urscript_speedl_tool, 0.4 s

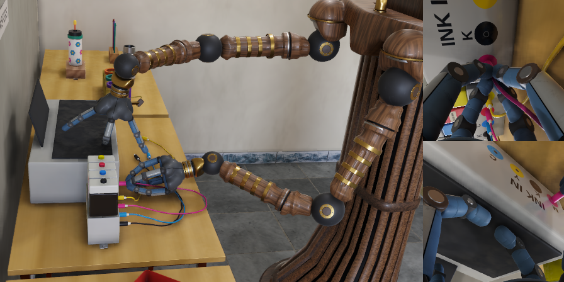R -292 806 1717, -23 97 -1, 5 0 -100, 16, tips 0 -19 158, 137 0 165, -1 17 158, -141 0 162. L -190 911 1632, -94 24 -23, 0 69 72, 0, tips 0 9 179, 12 -1 179, -1 -11 179, -9 0 180. Base. Camera 959, 4 41 91, 100 -9 0

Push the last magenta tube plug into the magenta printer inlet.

speedl(in_tool([0.012, -0.003, 0.001, 0.00, 0.00, 0.00]), a=5) # right
rq_move(234) # right
set_thumb([0.000, -0.002, 0.003]) # right
set_index([-0.013, 0.000, 0.010]) # right
set_middle([-0.001, 0.003, 0.004]) # right
set_ring([0.025, 0.000, 0.016]) # right
speedl(in_tool([0.002, -0.003, 0.018, 0.00, 0.00, 0.00]), a=5) # left
rq_move(255) # left
set_thumb([0.000, 0.000, 0.000]) # left
set_index([0.000, 0.000, 0.000]) # left
set_middle([0.000, 0.000, 0.000]) # left
set_ring([0.000, 0.000, 0.000]) # left
set_base([0.000, 0.000, 0.000])
